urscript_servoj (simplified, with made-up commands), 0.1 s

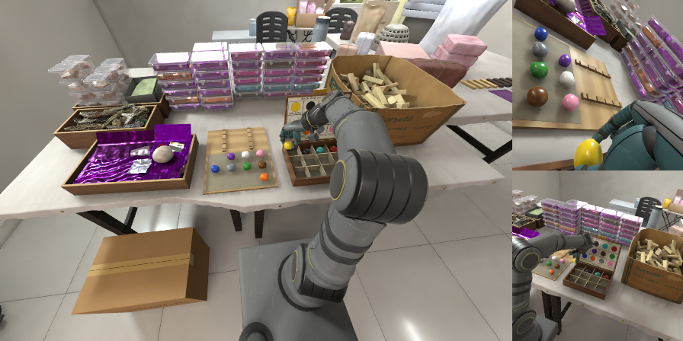R joints 19 6 -1 101 39 61 -80, 473 -38 86, -1 1 -100, 71 70 0, 17, tips 13 19 105, 13 60 105, 6 37 53. Torso joints 309. Base. Camera 15 148 525, 62 -9 -78, -14 -99 0
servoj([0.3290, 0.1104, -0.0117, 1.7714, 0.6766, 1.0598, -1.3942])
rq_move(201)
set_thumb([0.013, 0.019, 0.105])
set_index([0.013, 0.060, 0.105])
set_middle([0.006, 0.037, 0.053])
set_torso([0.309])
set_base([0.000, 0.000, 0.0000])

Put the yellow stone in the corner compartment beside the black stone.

servoj([0.3699, 0.2039, -0.0388, 1.6979, 0.6944, 1.0813, -1.4669])
rq_move(249)
set_thumb([0.013, 0.027, 0.103])
set_index([0.014, 0.051, 0.103])
set_base([0.000, 0.000, -0.0001])
